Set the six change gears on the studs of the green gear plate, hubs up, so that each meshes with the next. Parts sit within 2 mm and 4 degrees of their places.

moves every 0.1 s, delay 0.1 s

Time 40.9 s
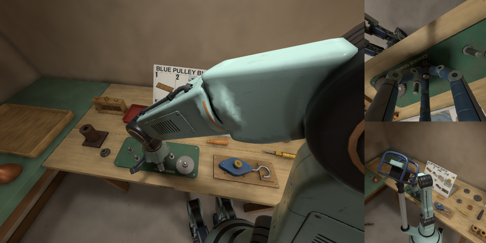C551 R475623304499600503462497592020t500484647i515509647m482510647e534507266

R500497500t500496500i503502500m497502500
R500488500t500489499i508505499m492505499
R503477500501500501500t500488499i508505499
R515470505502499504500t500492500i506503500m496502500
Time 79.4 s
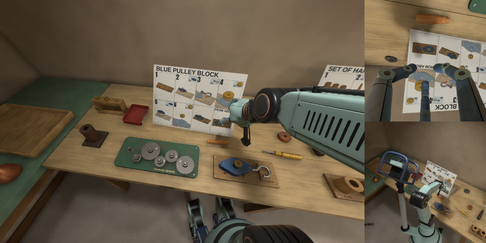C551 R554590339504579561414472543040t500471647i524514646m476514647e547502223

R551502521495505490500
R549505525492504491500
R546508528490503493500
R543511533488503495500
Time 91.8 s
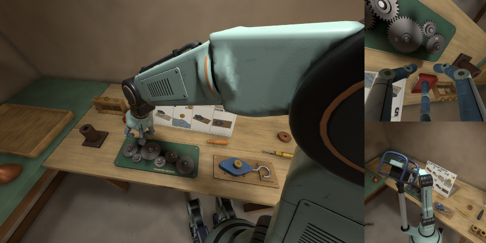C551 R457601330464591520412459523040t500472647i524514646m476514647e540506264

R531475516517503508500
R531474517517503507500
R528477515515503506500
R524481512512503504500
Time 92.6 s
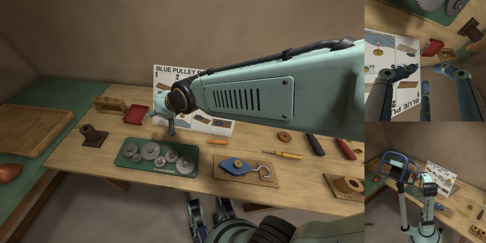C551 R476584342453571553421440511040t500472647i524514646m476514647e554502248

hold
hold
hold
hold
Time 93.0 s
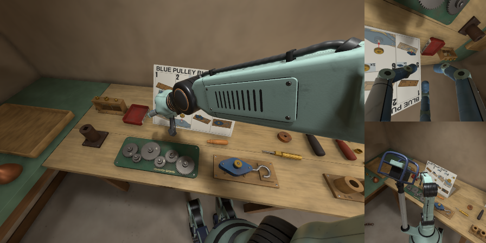C551 R476584342453570554421440510040t500472647i524514646m476514647e555502247

hold
hold
hold
hold
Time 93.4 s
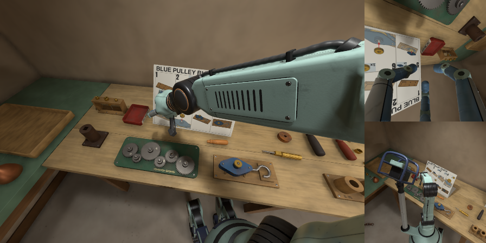C551 R476584342453570554421440510040t500472647i524514646m476514647e555502248

hold
hold
hold
hold
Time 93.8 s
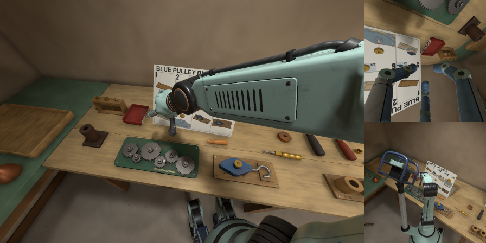C551 R476584342453570554421440510040t500472647i524514646m476514647e554502248

done
